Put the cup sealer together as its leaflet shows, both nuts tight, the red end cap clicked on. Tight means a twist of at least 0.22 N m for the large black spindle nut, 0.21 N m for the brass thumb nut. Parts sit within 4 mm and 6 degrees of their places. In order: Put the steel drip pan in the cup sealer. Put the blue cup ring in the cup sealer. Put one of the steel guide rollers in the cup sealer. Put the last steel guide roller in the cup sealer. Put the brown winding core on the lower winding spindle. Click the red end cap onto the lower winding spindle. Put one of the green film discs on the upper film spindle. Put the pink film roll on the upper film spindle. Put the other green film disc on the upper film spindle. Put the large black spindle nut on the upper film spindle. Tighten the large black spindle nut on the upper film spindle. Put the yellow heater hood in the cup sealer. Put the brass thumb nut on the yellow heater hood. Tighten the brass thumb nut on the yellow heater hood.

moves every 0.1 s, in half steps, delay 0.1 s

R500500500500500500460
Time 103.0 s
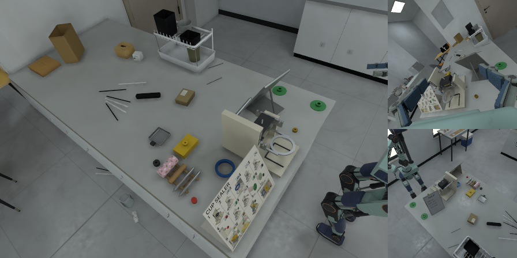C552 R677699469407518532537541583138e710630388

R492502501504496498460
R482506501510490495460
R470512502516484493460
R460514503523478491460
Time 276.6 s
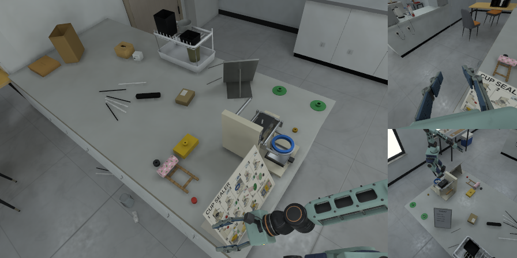C552 R491723299419559500491487599060e623637296

B506535432
B507536431
B507537429
B507538428
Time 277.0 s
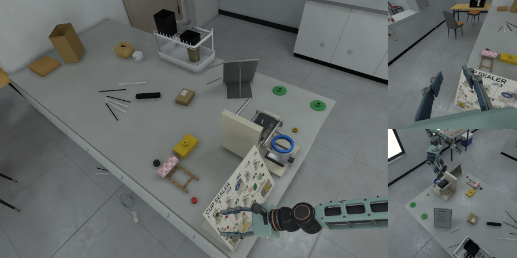C552 R497723311421559517511487599060e626637280

B507538427
B507539426
B507539426
B507539426
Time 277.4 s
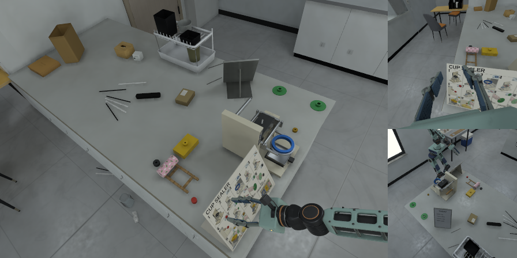C552 R507723321427559534533487593060e625637263

B507539426
B507539426
B507538428
B507537429
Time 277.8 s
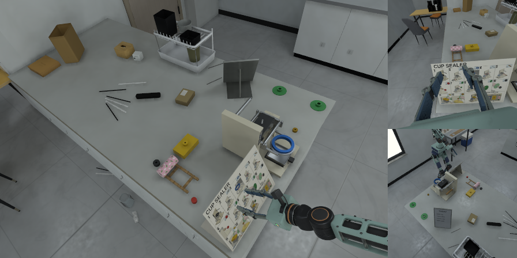C552 R517723329435559548551487585060e621637246

B507535432
B506534435
B506534436
B505532439
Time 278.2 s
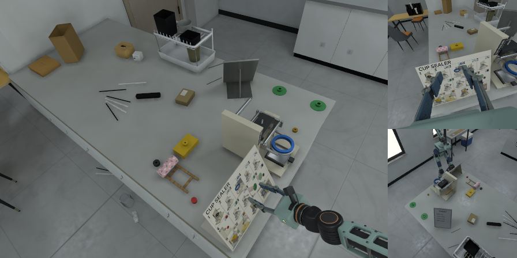C552 R530723335448559562570487571060e613637232

B505531441
B505529445
B504526450
B504525453
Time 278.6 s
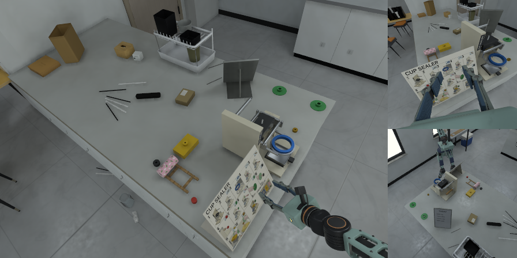C552 R540723337459559570580487558060e604637221

B503522458
B503520462
B503518466
B502515471
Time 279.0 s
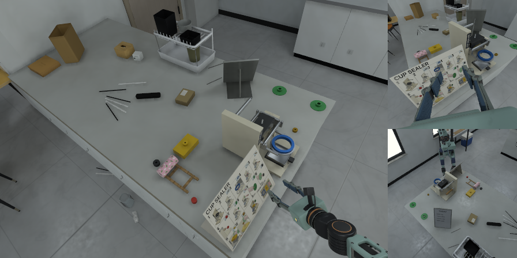C552 R550723338470559575588487545060e597637215

B502513476
B501511480
B501508486
B501504491
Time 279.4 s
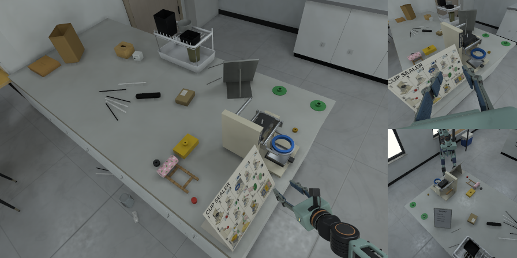C552 R554723338476559577591487538060e592637211

B500502495
B498504492
B494510479
B489517462
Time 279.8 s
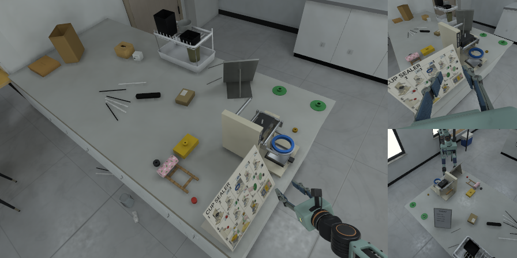C552 R556723338478559578592487536060e590637210

B485524447
B483528438
B483530435
B483530436
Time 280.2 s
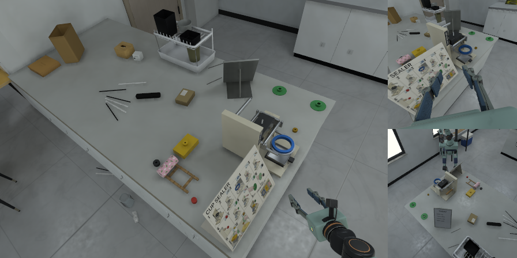C552 R567723330487559580596487525060e583637197

B485526444
B488520456
B493512471
B497505488
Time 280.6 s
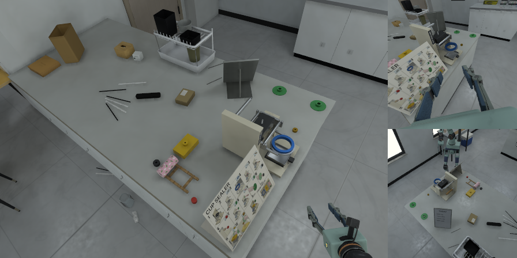C552 R580723316503559581599487505060e573637184

hold
hold
hold
hold
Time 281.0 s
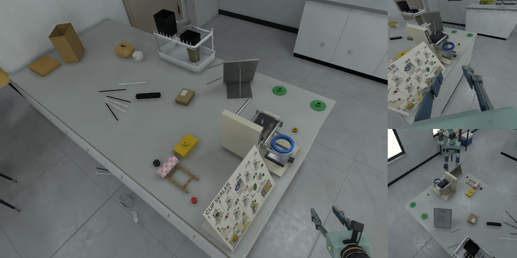C552 R582723315505559581599487503060e571637183

R477498513500502500500
R450496527500504502500
R427496539500506502500
R415494547500508502500
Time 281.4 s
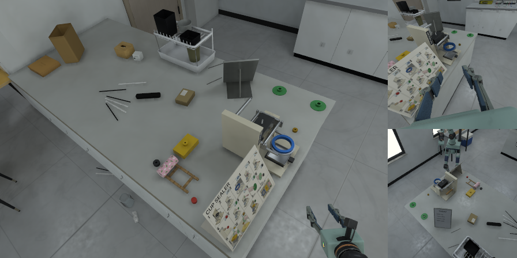C552 R577723317506559581599488502060e573638185

R411494550500508502500
R407494550500508502500e452484569
R407494550500508504500e450488569
R407496546500508504500e472500568
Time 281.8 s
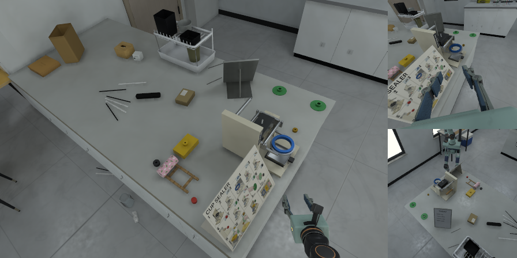C552 R560722327509559580599489496060e569636199

R407500544498506502500e491512576
R403502544498506502500e499520582
R403504544500506502500e496526588
R401506544500506502500e490532592
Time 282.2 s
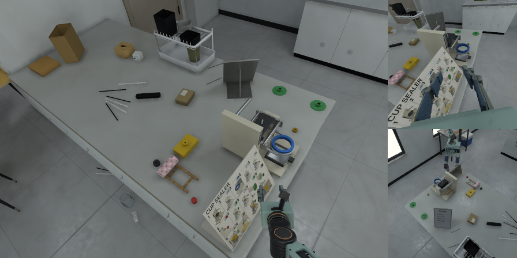C552 R538722338514561578599491489060e565638215

R403510542500506504500e482534591
R401512540500506504500e472538592
R403514540500506502500e460540588
R403516540500506502500e451544583
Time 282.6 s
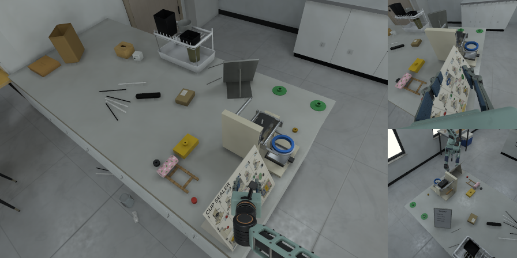C552 R517724348517561577598493484060e561646236

R403520538500506502500e445548579
R406526534500506502500
R406532534502506504500
R406538532502506504500
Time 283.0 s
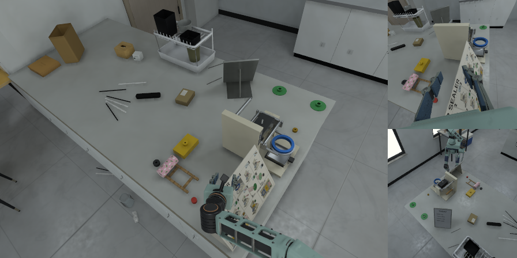C552 R496728356520563575598494479060e549656254

R410544528500506502500
R414552525500506502500
R421560521502508504500
R427568517502508504500
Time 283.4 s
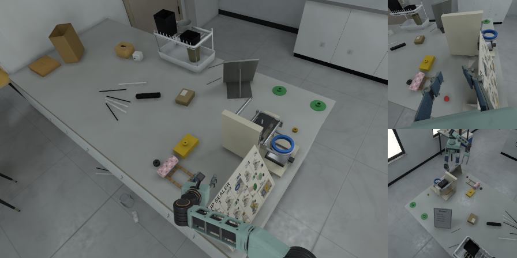C552 R476738363523564573596496473060e531670266

R433578512500506504500
R441586506500506502500
R452590499502506502500e451572515
R462594496502504504500
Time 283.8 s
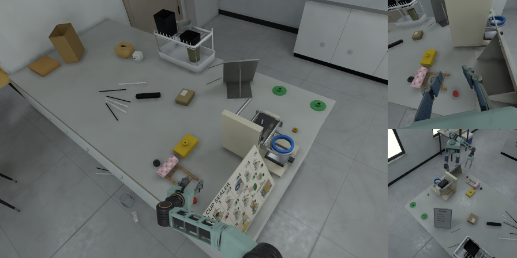C552 R461755365527565571594497467060e514685271

R475600490500506504500
R481600487500506502500
R487598483500504502500
R491592483500504502500
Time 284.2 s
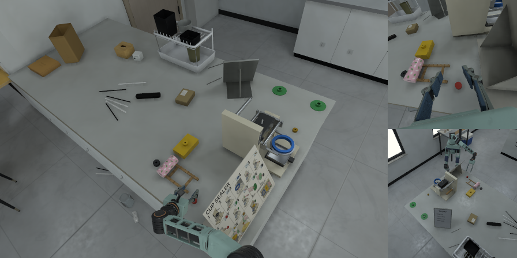C552 R455774364529565570593499463060e505700273

R495570488
R495548492500502502500
R498524496
hold
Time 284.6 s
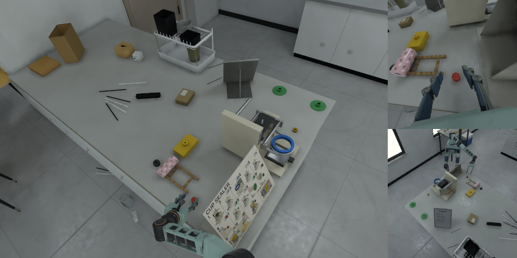C552 R453792360530565569592500460060e502710273

hold
hold
hold
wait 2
R506522506
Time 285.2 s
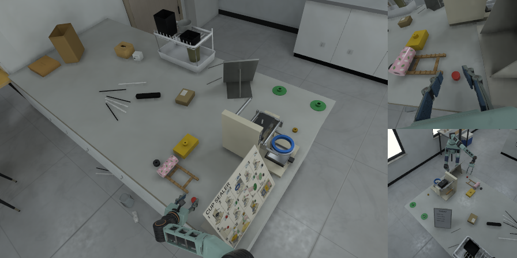C552 R453793360530566569592500460060e501710273

R511544513
R513556517
R511552519
R509542515
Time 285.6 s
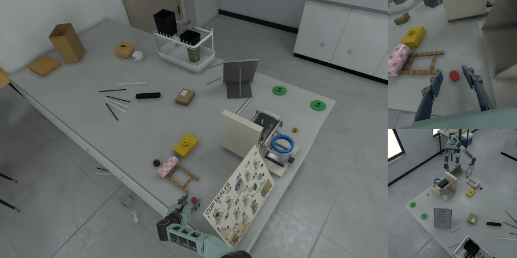C552 R455802363530566569592500460060e501716273

R505530510
R502514504
hold
hold
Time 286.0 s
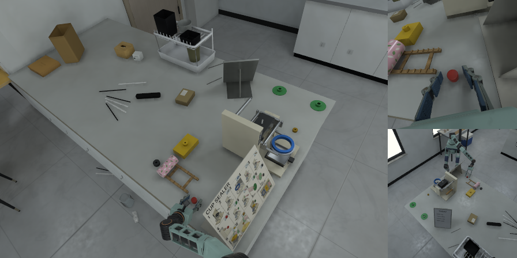C552 R456808365530566569592500460060e500721273

R500500500500498500460
R502500500500500500460
R502500500500500500460
R500500500500500500468
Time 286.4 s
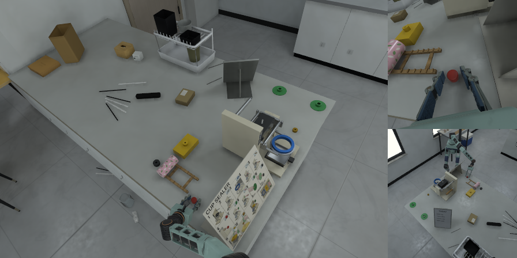C552 R456808365530566569592500460042e500721273

hold
hold
hold
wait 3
R498500502
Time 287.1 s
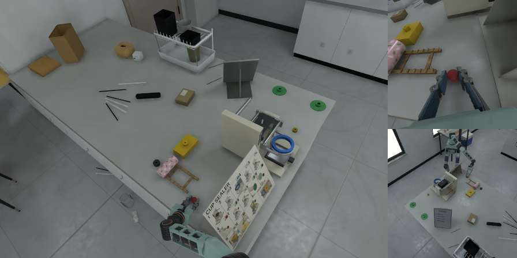C552 R456808365530566569592500460031e500721273

hold
hold
hold
R500474500
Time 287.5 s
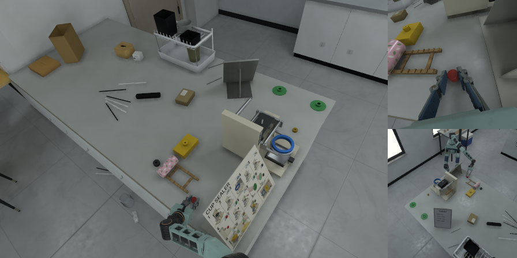C552 R456808365530566569592500460031e500721273

R498444498498500502500
R496420496494500506500
R495412492489498509500
R491404487485498515500
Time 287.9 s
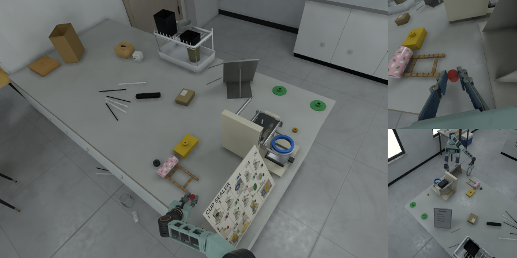C552 R455795364527568568592502461031e503713274

R485402483479498521500
R483400483477496523500
R485400483477496523500
R485400479477496523500
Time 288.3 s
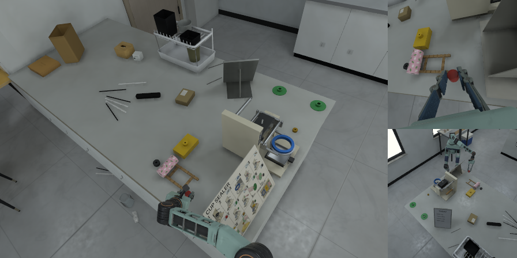C552 R453776361517579559592509462031e513697275

R485400479479496523500e534462496
R489400481479496521500e526472496
R491398481479496519500e516474493
R489400479481498519500
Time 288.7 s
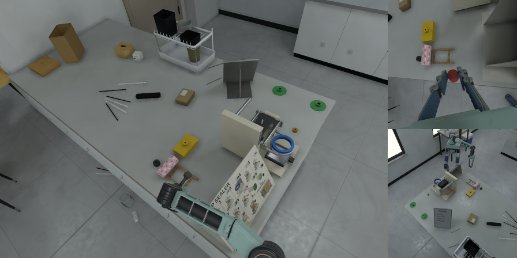C552 R449751356499590544591519463031e520688274

R489398479483498519500
R487398479483496517500
R487400479485496515500
R486406475485498515500
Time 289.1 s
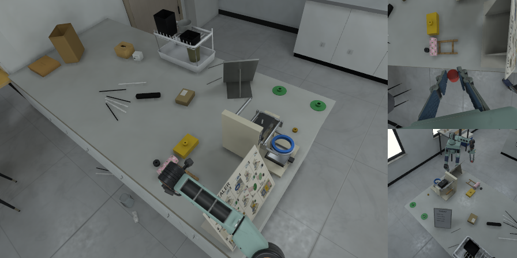C552 R447728352485594531589526463031e520683271

R484414473487498513500
R484436475489498511500
R483462479492500507500
R491484489496500504500
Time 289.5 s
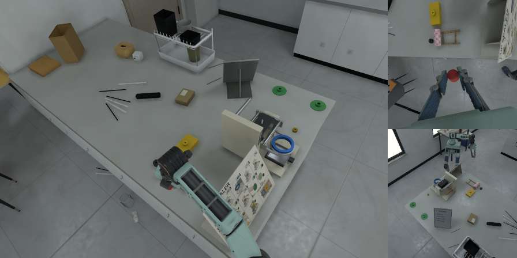C552 R444711346476594522587532461031e512679267

hold
R502500500
hold
hold
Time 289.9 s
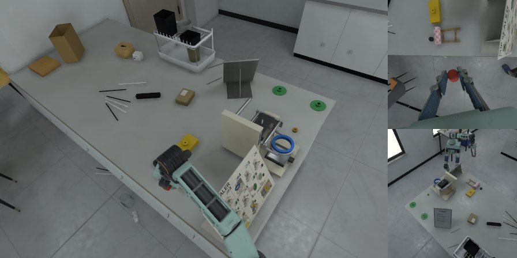C552 R443710345475594521586532461031e510679266

hold
B503498500
B507496500
B512494500
B517491500
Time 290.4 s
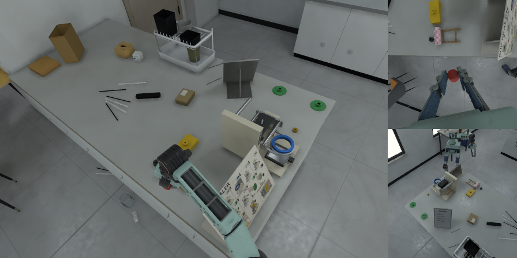C552 R444710346475594521586532461031e511679267

B521488500
B526485500
B531483499
B535481499
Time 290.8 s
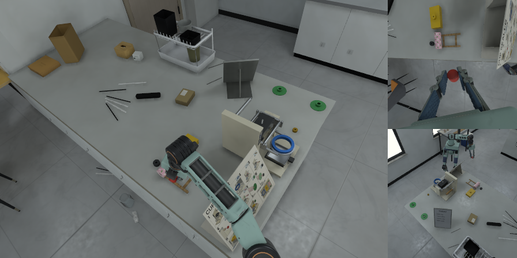C552 R450710355475594522586532461031e517679276

B538479500
B542477500
B546475499
B549473499
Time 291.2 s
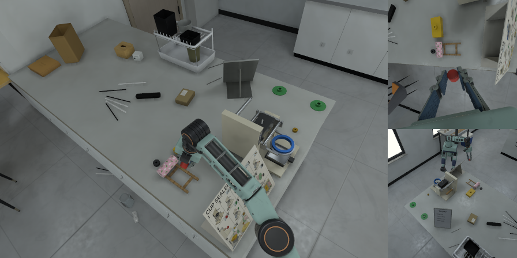C552 R461710370475594522586532461031e528679291

B552471499
B554470499
B558468499
B560467500
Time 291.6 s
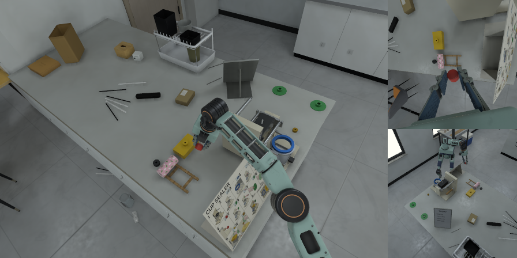C552 R477710391475594522586532461031e544679312

B561466500
B562466499
B563465499
B565465499
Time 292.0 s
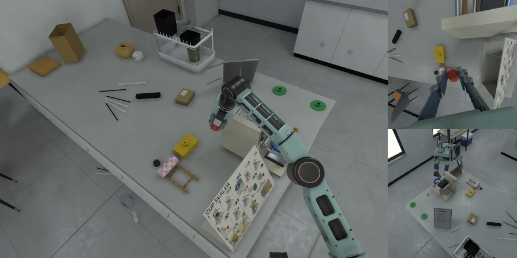C552 R496710416475594522586532460031e562679337

B564465499
B564464499
B564464499
B562466499
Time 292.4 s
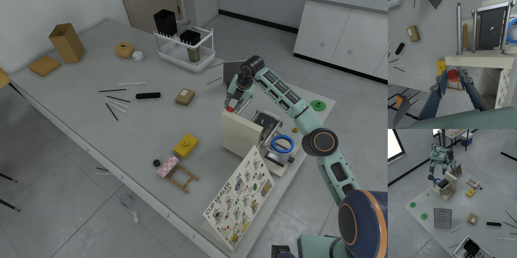C552 R513710439475594522586532460031e582679363

B562466499
B560467499
B558468499
B555470500
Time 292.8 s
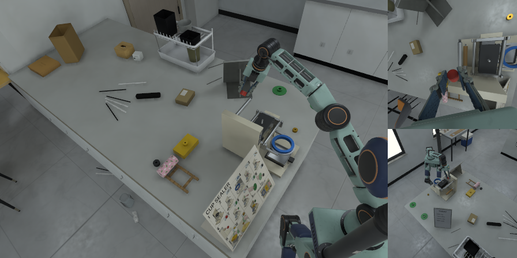C552 R535710468475594522586532460031e600679388

B554470500
B550472499
B547474499
B544476499
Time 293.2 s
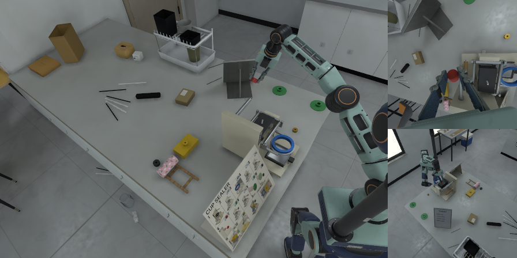C552 R551710490475594522586532460031e617679410

B540478500
B536480500
B531483500
B527485499
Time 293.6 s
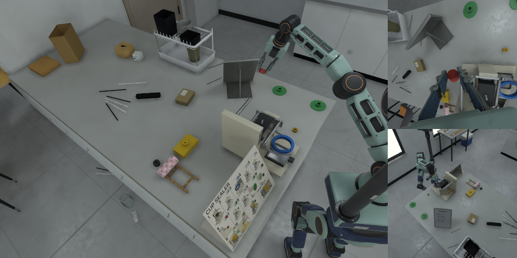C552 R564710506475594522586532460031e629679426

B523488499
B518490500
B513493500
B509495500
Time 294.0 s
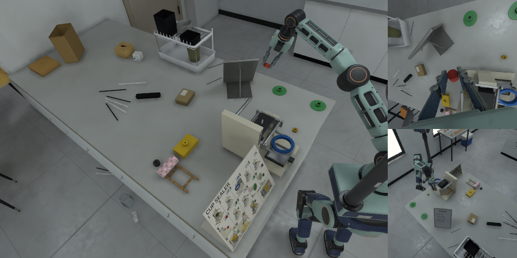C552 R571710516475594522586532459031e636679436

hold
hold
hold
hold
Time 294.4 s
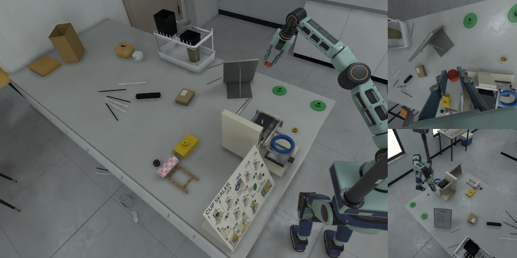C552 R573710518475594522586532459031e638679438

hold
R505514480496498506500
R507530460491496509500
R499556458487496515500
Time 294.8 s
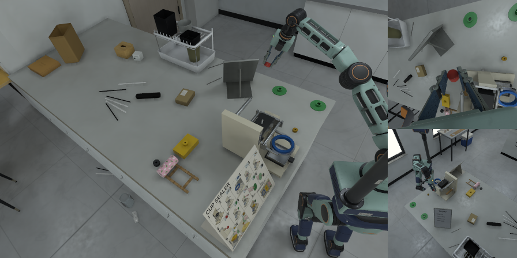C552 R572712516474594521586532460031e643678439

R476582464483496517500
R468602472481496517500
R471604478481496517500
R475604480483496519500
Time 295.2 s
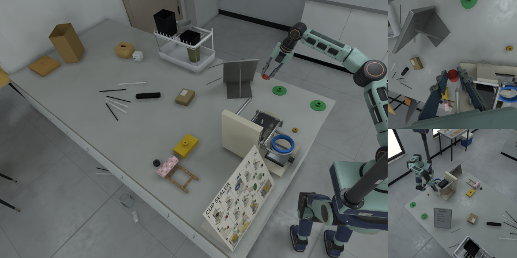C552 R569728508464593510583537458031e658684444

R477606483483496521500
R479604485483496521500
R479602487481496521500
R481606487479496521500
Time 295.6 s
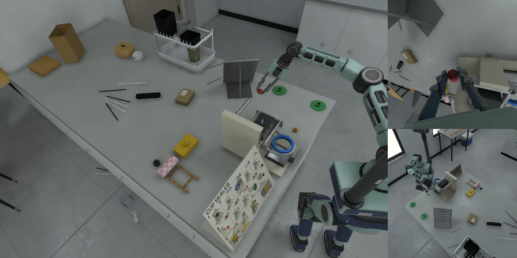C552 R564751504450587496578543455031e665699450

R483608489479496521500
R485606489477494523500
R483604487476492525500
R474590474479494523500
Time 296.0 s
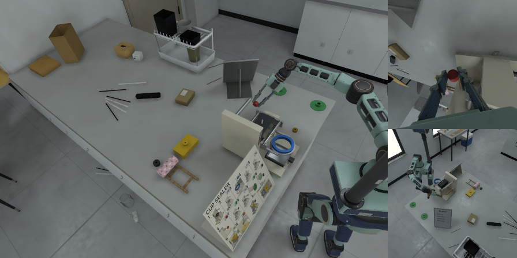C552 R560771502439577482573547451031e665720452

R464568460485496517500
R465538458494498508500
R470512464498500502500
R483500479e504506500
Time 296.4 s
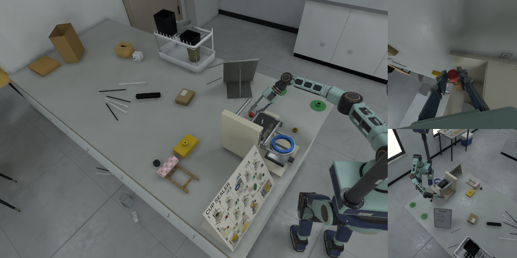C552 R554789496429564469568550447031e661735451

Re504506498
hold
R500500500
hold
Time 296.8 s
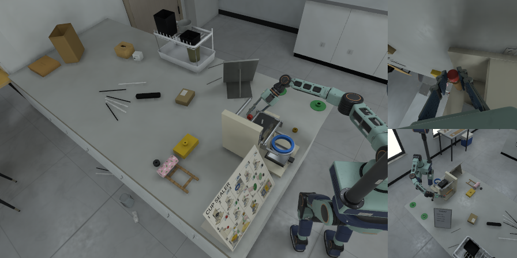C552 R551789492429563469568550447031e662736451

hold
hold
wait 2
R495498492
R489498481
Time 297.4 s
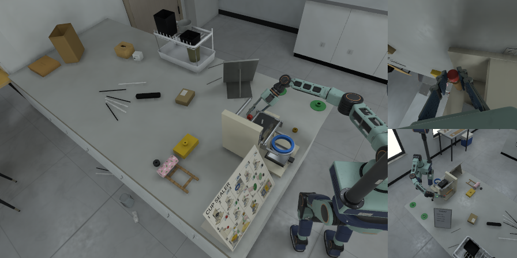C552 R551789492429563469568550447031e662736451

R485498479
R485498483
R487500485
R489500485
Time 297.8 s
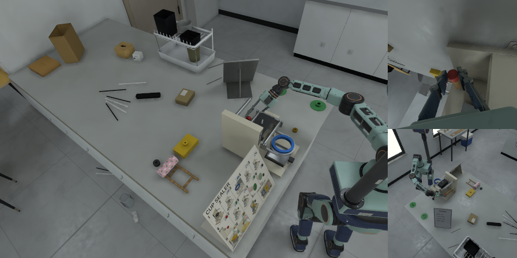C552 R548789488429564469568550447031e663736451

R491500487
R489500485
R489500485
hold
